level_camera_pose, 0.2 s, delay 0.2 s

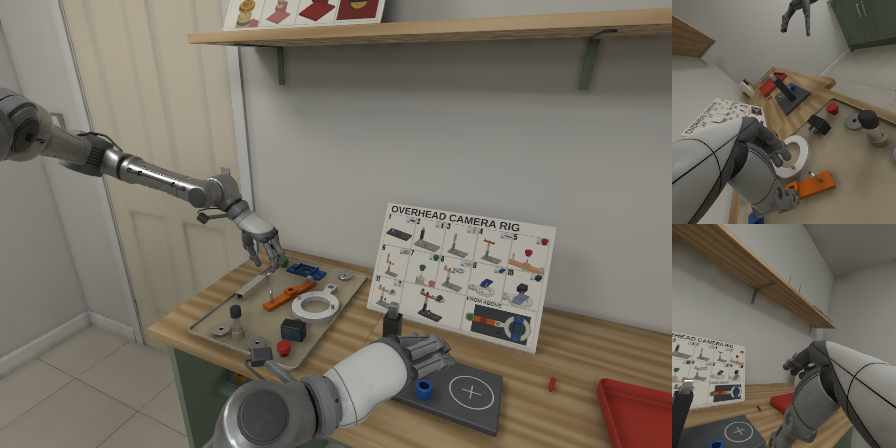R 91 400 417, 49 66 57, 76 -64 10, 104, tips 9 -10 133, 25 112 135, 6 113 135, -11 113 131. L -194 493 907, 13 99 5, -88 10 47, 40, tips 14 -23 134, 25 -79 136, 7 -79 136, -11 -43 71. Base. Camera 624, 0 38 92, 100 1 0
R523600354549566557576436510104t500500500i500500500m500500500r500500500 L452623477513599505412510547040t500500500i500500500m500500500r500500500 B500500500

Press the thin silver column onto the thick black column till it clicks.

L441629492503600502410501544040i500501499
